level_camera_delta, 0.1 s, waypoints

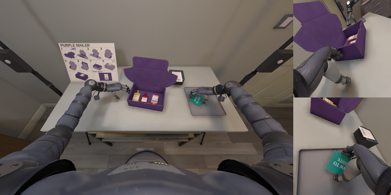R 375 604 410, -6 100 -5, -79 -1 61, 76, tips 15 1 124, 21 91 126, 4 92 125, -13 92 122, -27 85 110. L -172 587 438, 38 92 4, -88 37 -31, 77, tips 15 -1 124, 21 -93 125, 4 -93 125, -12 -94 121, -28 -95 107. Base. Head 0 54. Camera 919, 0 81 58, 100 0 0

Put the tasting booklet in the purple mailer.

R489457498500498500483t500506500i500497500m500499500r500499500l499504499 L500499500500499500501t501501500i500500501m500501500l500500500 B500500500 E499500
